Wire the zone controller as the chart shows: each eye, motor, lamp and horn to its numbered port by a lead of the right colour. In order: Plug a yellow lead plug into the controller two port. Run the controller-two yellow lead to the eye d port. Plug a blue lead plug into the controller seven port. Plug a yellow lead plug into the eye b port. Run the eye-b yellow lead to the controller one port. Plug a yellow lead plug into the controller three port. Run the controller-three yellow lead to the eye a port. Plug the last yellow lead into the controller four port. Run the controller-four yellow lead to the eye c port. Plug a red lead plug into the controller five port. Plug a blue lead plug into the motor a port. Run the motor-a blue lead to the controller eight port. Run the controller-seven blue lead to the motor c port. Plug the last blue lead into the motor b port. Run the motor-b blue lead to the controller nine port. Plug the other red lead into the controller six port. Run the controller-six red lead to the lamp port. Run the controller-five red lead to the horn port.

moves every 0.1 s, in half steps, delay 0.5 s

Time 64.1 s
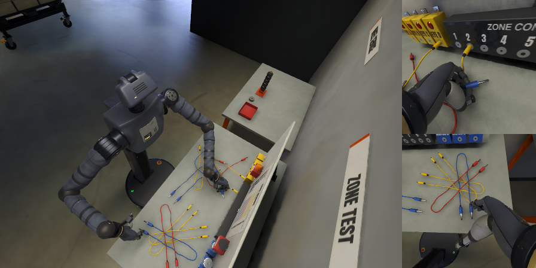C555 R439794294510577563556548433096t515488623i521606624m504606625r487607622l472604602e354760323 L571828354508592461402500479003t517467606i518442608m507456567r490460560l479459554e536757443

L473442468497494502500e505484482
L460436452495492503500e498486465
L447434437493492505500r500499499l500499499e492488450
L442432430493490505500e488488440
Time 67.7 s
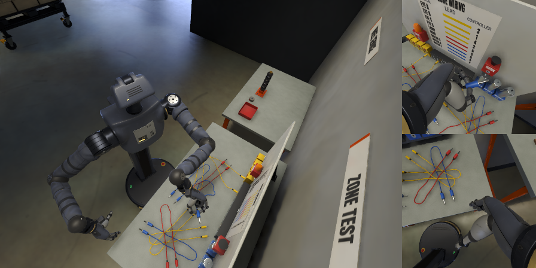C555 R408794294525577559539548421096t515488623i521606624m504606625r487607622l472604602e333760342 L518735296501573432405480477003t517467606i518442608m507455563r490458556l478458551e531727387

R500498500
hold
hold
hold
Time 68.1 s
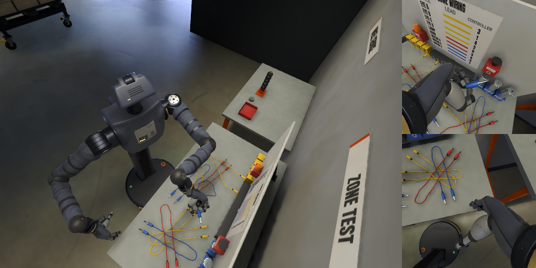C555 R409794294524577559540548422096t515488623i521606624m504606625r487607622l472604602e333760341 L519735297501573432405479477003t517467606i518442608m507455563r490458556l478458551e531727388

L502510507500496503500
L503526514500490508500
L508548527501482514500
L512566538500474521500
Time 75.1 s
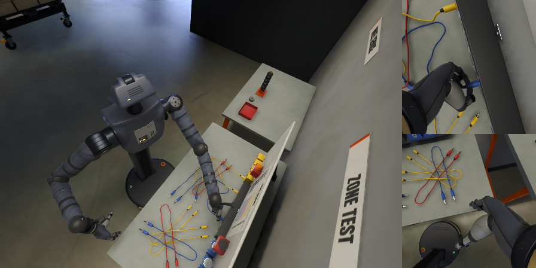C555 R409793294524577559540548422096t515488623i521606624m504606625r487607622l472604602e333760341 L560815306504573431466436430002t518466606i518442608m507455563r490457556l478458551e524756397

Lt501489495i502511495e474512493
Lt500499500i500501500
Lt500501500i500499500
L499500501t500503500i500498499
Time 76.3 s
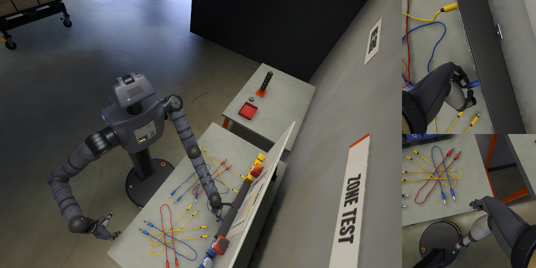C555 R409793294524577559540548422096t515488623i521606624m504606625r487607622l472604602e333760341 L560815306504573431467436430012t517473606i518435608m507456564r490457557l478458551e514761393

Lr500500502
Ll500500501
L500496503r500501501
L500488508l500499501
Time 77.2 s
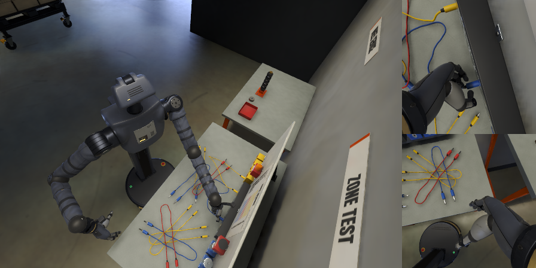C555 R409793294524577559540548422096t515488623i521606624m504606625r487607622l472604602e333760341 L560814306504573431467436430014t517474607i517432608m506457574r490459565l479462559e514762394

L512462584514482491500
L515466593517478491500
L518472598518476489500
L518478590518478489500
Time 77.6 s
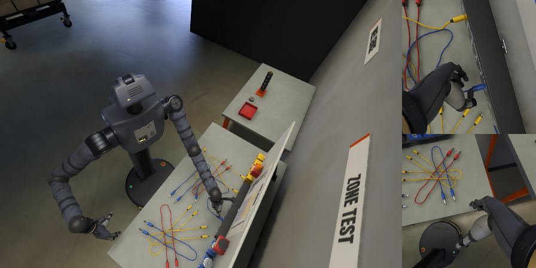C555 R409793294524577559540548422096t515488623i521606624m504606625r487607622l472604602e333760341 L560808313506573432467437430014t517474607i517432608m506457574r490460566l479461560e515767400

L513488569515482492500e513506531
L511492548511486494500e495508512
L510496542510488495500e440524480
L508498548511488497500e422528469
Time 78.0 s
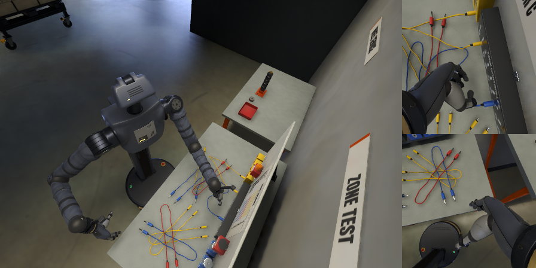C555 R409793294524577559540548422096t515488623i521606624m504606625r487607622l472604602e333760341 L562800331518578440472445421014t517474607i517432608m506457574r490460566l479461560e516773409

L509502570515482495500e421524474
L517500591521476492500e430520479
L519502604525472493500e441514484
L519502604525472493500e459510492
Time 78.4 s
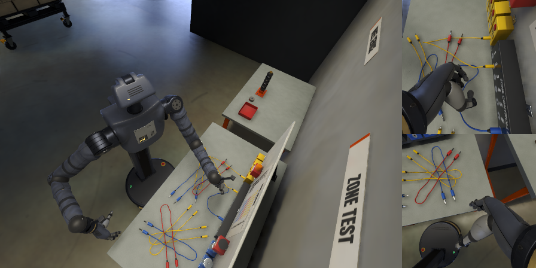C555 R409793294524577559540548422096t515488623i521606624m504606625r487607622l472604602e333760341 L566797347531582451480456413014t517474607i517432608m506457574r490460566l479461560e517776416

L519502601524472495500e472506498
L519504601524472495500e483506504
L520504600524474498500e492504506
L518506595523474499500e499504507
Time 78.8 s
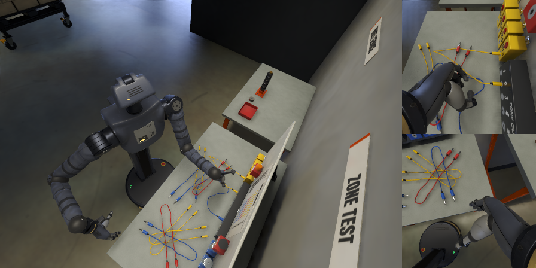C555 R409794294524577559540548422096t515488623i521606624m504606625r487607622l472604602e333760341 L569797362538585464490465407014t517474607i517432608m506457574r490460566l479461560e501781410

L517504586521476500500e505502507
L515504573518480501500e509502508
L512502555514484499500e507502507
L507502536508490500500e504502504
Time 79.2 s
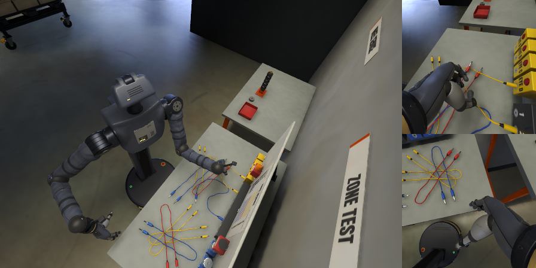C555 R409793294524577559540548422096t515488623i521606624m504606625r487607622l472604602e333760341 L573797384546588487508481402014t517474607i517432608m506457574r490460566l479461560e495783410

L504500517506496500500
L500500506503498500500
hold
hold
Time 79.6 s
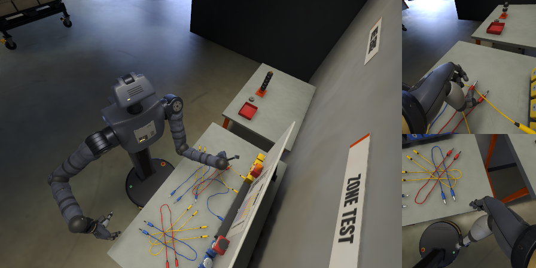C555 R409793294524577559540548422096t515488623i521606624m504606625r487607622l472604602e333760341 L577798404547588508525496403014t517474607i517432608m506457574r490460566l479461560e495784412

L498500496500508500500t500501500
L494498492499516501500e494510519
L487498485499528504500e492518536
L482496481499540504500e491522551
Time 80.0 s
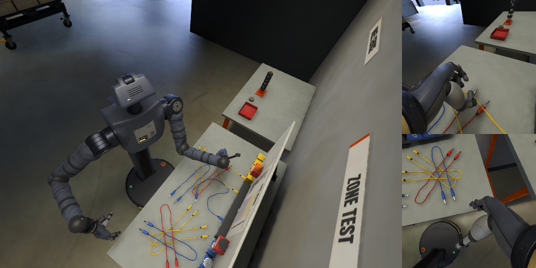C555 R409793294524577559540548422096t515488623i521606624m504606625r487607622l472604602e333760341 L578798409546588514529500404014t517474607i517432608m506457574r490460566l479461560e496784412

L478496474500552506500e491524563
L475496469499558507500e486522560
L473498467500562508500e480518552
L473496467502562507500e478516548
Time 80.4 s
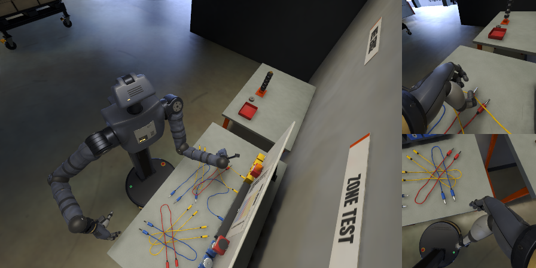C555 R409793294524577559540548422096t515488623i521606624m504606625r487607622l472604602e333760341 L577798408547588511524500403015t517474607i517432608m506457574r490460566l479461560e495785414

L475496469503562506500e482514549
L475498469503562506500e488510549
L476500467503562506500e492508547
L476500467503562506500e498504547
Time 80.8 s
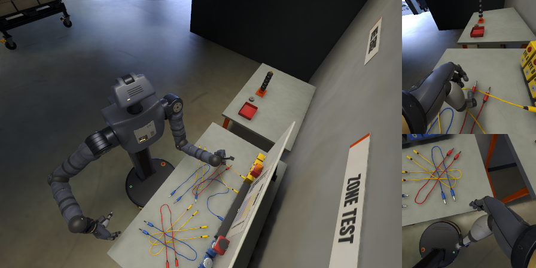C555 R409793294524577559540548422096t515488623i521606624m504606625r487607622l472604602e333760341 L572798402544590495489500401015t517474607i517432608m506457574r490460566l479461560e493789426

L476500467505562507500e503502547
L476498467504562504500e525498556
L476498467506562503500e542492563
L476500467506562503500e533492552
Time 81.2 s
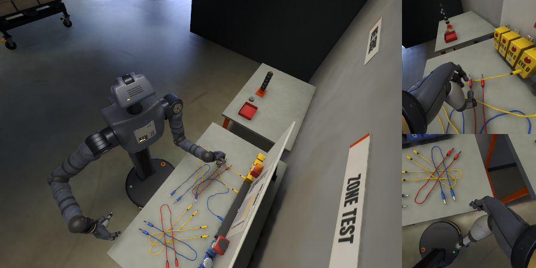C555 R409793294524577559540548422096t515488623i521606624m504606625r487607622l472604602e333760341 L566797394533592479446501416015t517474607i517432608m506457574r490460566l479461560e489792436

L477506468506562503500e516494536
L476512467506562503500e514494532
L476520464507560501500e521488536
L476530464506560500500e527486538
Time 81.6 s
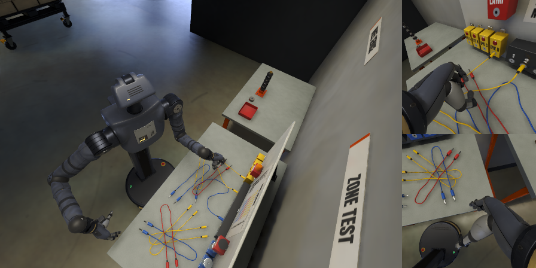C555 R409794294524577559540548422096t515488623i521606624m504606625r487607622l472604602e333760341 L560797386518594471414500449015t517474607i517432608m506457574r490460566l479461560e491793446

L477542466506562500500
L479548467506562500500
L479550467504558498500
L480548471504550498500
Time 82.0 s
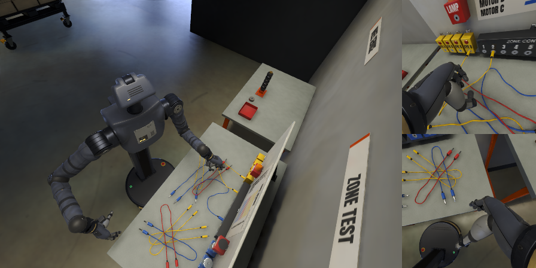C555 R409793294524577559540548422096t515488623i521606624m504606625r487607622l472604602e333760341 L554798379503596471400500493015t517474607i517432608m506457574r490460566l479461560e497791456

L485542478503538497500
L491534483501528499500
L497524492500514500500
L500514497500504500500
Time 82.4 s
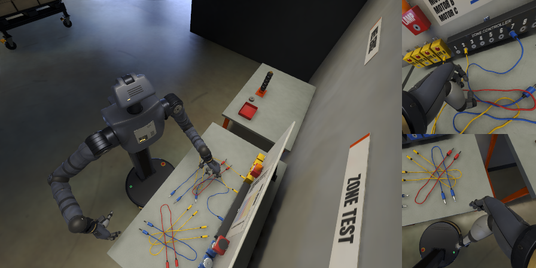C555 R409793294524577559540548422096t515488623i521606624m504606625r487607622l472604602e333760341 L549806372491597478407500538015t517474607i517432608m506457574r490460566l479461560e503788463

hold
hold
L500500500500500500500
hold
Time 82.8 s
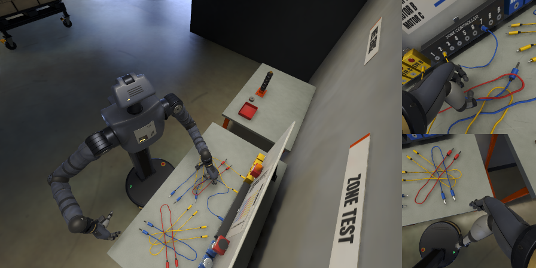C555 R409793294524577559540548422096t515488623i521606624m504606625r487607622l472604602e333760341 L545815367487598484423500564015t517474607i517432608m506457574r490460566l479461560e508786466

hold
L500508494
L501518487
L499530480
L500536479
L499536486
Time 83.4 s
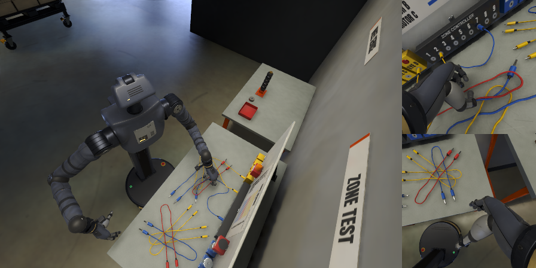C555 R409793294524577559540548422096t515488623i521606624m504606625r487607622l472604602e333760341 L545817367486598484424500565015t517474607i517432608m506457574r490460566l479461560e508786466

L500530494
L500522500
L500514500
L500508500
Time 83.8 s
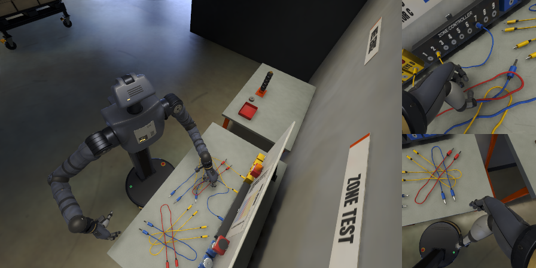C555 R409793294524577559540548422096t515488623i521606624m504606625r487607622l472604602e333760341 L545821364486598485424500565015t517474607i517432608m506457574r490460566l479461560e507787464

hold
hold
Lt501495500i501505500
hold
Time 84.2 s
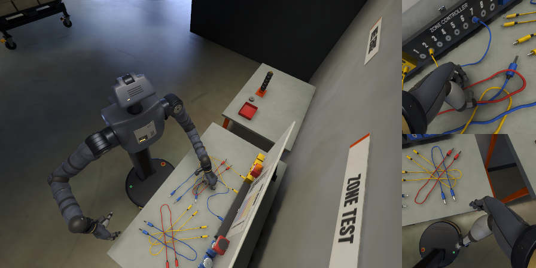C555 R409793294524577559540548422096t515488623i521606624m504606625r487607622l472604602e333760341 L545827362486598485424500565015t517474607i517432608m506457574r490460566l479461560e506788462

Lt500495500i500505500
L500502500i500505500
Li501505500
Lt500497500i501506500
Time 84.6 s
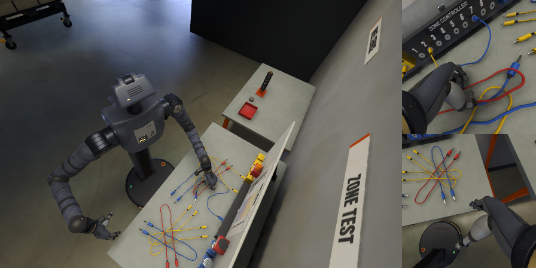C555 R409793294524577559540548422096t515488623i521606624m504606625r487607622l472604602e333760341 L545828362486598485424500565015t517475607i517432608m506457574r490460566l479461560e505788462

Lt500496499i501506499
Lt500496500i500506500
Lt500496500i500505500
Lt500496500i500505500
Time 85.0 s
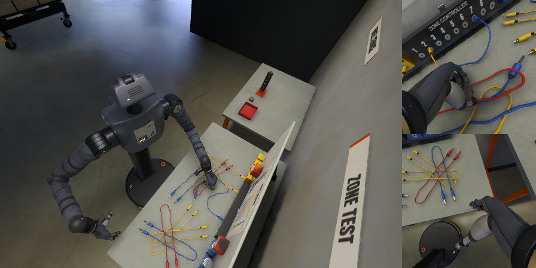C555 R409793294524577559540548422096t515488623i521606624m504606625r487607622l472604602e333760341 L545828362486598485424500565009t518471607i518437608m506457574r490460566l479461560e505788462

Lt500496500i501505499
Lt500496499i501505498
Lt500496499i501504498
Lt500495499
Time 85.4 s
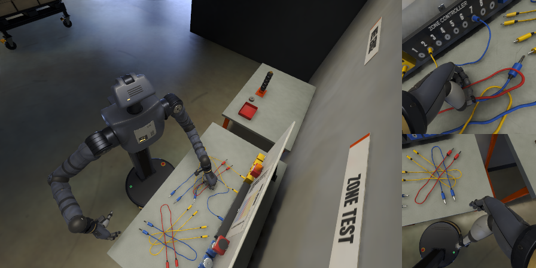C555 R409793294524577559540548422096t515488623i521606624m504606625r487607622l472604602e333760341 L544828362486598485424500565002t517468607i519445608m506457574r490460566l479461560e505788462

Lt500499499i500501499
Lt501495497i501505497m500499499r500500499l500500499
Lt501491494i502509494m500500497r500500497l500500497
Lt501488494i502511493
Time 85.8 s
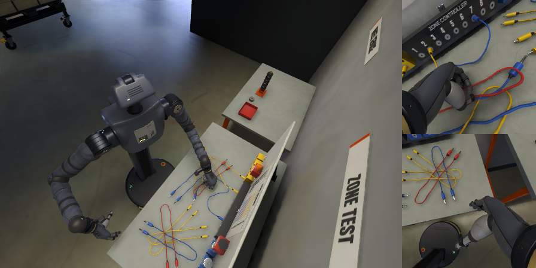C555 R409793294524577559540548422096t515488623i521606624m504606625r487607622l472604602e333760341 L545828362486598484424500565000t518464607i519449608m506457574r490460566l479461560e505788462

Lm500500497r500500497l501500497
Lt501488494m500500497r500500497l501499498
Lt501488493i502511492m500500497l501499498
Lt501487493m500500497r500500497l500500498
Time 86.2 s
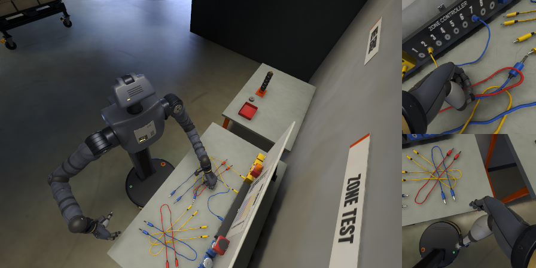C555 R409793294524577559540548422096t515488623i521606624m504606625r487607622l472604602e333760341 L544828362486598484424500565000t518464607i520449608m506457573r490460566l479461559e505788462

Lm500500497r500500497l500500498
L499498499i502512492m500500497l500500498
L497494497m500500497r499499498l500499498
L491488489497502500500
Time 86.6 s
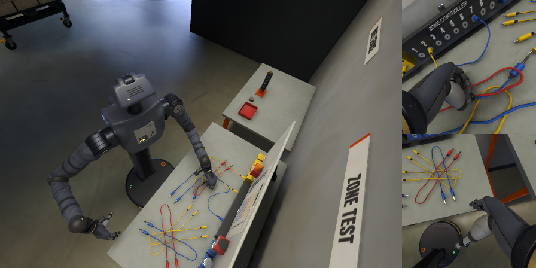C555 R409793294524577559540548422096t515488623i521606624m504606625r487607622l472604602e333760341 L545828362486598484424500565000t518464607i519450608m506457570r491460562l479460556e505788462

L482480478496504502500t501487492m500499498l500499499
L472472469496506504500r500499499l500499499
L461466459493508507500m500499499
L457462452492508509500r500499499
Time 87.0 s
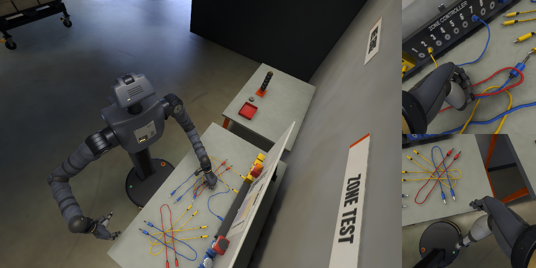C555 R409793294524577559540548422096t515488623i521606624m504606625r487607622l472604602e333760341 L544828362486598485424500565000t518463607i520450608m506457566r491460559l479460553e505788462

L454458450492510509500r500498499
L457454452492512509500
L460446455491516510500
L466436460491522510500
